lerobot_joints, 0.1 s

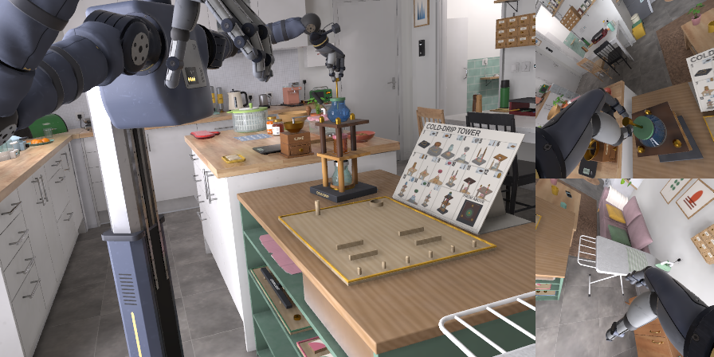R joints -18 69 60 117 81 -98 8, 374 -500 499, 0 0 -100, 100 0 0, 96, tips 15 -12 123, 21 106 124, 4 106 125, -13 107 122, -28 104 102. L joints 71 103 -64 98 66 -73 52, 395 673 449, -1 2 -100, -59 -81 -1, 5, tips 15 -34 124, 16 -62 125, 7 -45 63, -10 -43 56, -22 -42 51. Torso joints 876. Base. Camera 564 -992 496, -27 93 -24, 96 25 -9
{"right_j1.pos": -18.2, "right_j2.pos": 69.2, "right_j3.pos": 60.1, "right_j4.pos": 116.5, "right_j5.pos": 80.9, "right_j6.pos": -97.9, "right_j7.pos": 8.3, "right_grip.pos": 100, "right_thumb_x.pos": 14.9, "right_thumb_y.pos": -12.0, "right_thumb_z.pos": 123.1, "right_index_x.pos": 21.1, "right_index_y.pos": 105.7, "right_index_z.pos": 124.2, "right_middle_x.pos": 3.9, "right_middle_y.pos": 106.3, "right_middle_z.pos": 125.3, "right_ring_x.pos": -12.5, "right_ring_y.pos": 106.7, "right_ring_z.pos": 121.6, "right_little_x.pos": -28.2, "right_little_y.pos": 104.4, "right_little_z.pos": 102.2, "left_j1.pos": 71.1, "left_j2.pos": 103.2, "left_j3.pos": -63.9, "left_j4.pos": 97.6, "left_j5.pos": 65.7, "left_j6.pos": -73.5, "left_j7.pos": 52.1, "left_grip.pos": 5, "left_thumb_x.pos": 14.7, "left_thumb_y.pos": -33.6, "left_thumb_z.pos": 123.6, "left_index_x.pos": 16.1, "left_index_y.pos": -61.6, "left_index_z.pos": 124.8, "left_middle_x.pos": 6.8, "left_middle_y.pos": -44.6, "left_middle_z.pos": 63.0, "left_ring_x.pos": -10.0, "left_ring_y.pos": -43.0, "left_ring_z.pos": 55.8, "left_little_x.pos": -21.8, "left_little_y.pos": -41.7, "left_little_z.pos": 50.8, "t1.pos": 876.3, "forward.pos": 0.0, "left.pos": 0.0, "turn_left.pos": 0.0}

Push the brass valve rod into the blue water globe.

{"right_j1.pos": -18.2, "right_j2.pos": 69.2, "right_j3.pos": 60.1, "right_j4.pos": 116.5, "right_j5.pos": 80.9, "right_j6.pos": -97.9, "right_j7.pos": 8.3, "right_grip.pos": 100, "right_thumb_x.pos": 14.9, "right_thumb_y.pos": -12.0, "right_thumb_z.pos": 123.1, "right_index_x.pos": 21.1, "right_index_y.pos": 105.6, "right_index_z.pos": 124.2, "right_middle_x.pos": 3.9, "right_middle_y.pos": 106.3, "right_middle_z.pos": 125.3, "right_ring_x.pos": -12.6, "right_ring_y.pos": 106.7, "right_ring_z.pos": 121.6, "right_little_x.pos": -28.2, "right_little_y.pos": 104.3, "right_little_z.pos": 102.2, "left_j1.pos": 69.4, "left_j2.pos": 103.9, "left_j3.pos": -67.2, "left_j4.pos": 98.5, "left_j5.pos": 64.7, "left_j6.pos": -69.1, "left_j7.pos": 54.8, "left_grip.pos": 0, "left_thumb_x.pos": 16.1, "left_thumb_y.pos": -42.9, "left_thumb_z.pos": 120.5, "left_index_x.pos": 17.4, "left_index_y.pos": -51.6, "left_index_z.pos": 121.8, "left_middle_x.pos": 6.8, "left_middle_y.pos": -44.7, "left_middle_z.pos": 63.1, "left_ring_x.pos": -10.1, "left_ring_y.pos": -43.2, "left_ring_z.pos": 55.7, "left_little_x.pos": -21.4, "left_little_y.pos": -41.7, "left_little_z.pos": 50.8, "t1.pos": 876.3, "forward.pos": 0.0, "left.pos": 0.0, "turn_left.pos": 0.0}
